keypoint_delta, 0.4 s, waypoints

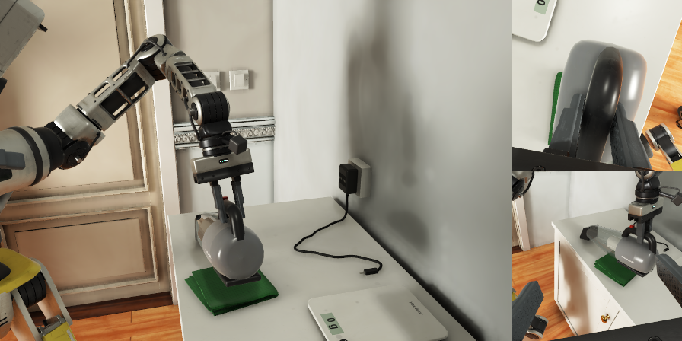R -360 199 549, 41 38 83, 88 -38 -27, 110. L -54 379 792, 17 95 -26, -94 8 -33, 25. Camera 577, -1 34 94, 100 2 0

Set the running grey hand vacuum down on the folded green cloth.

R500500500499499501499499501 L508543474526496504479500488
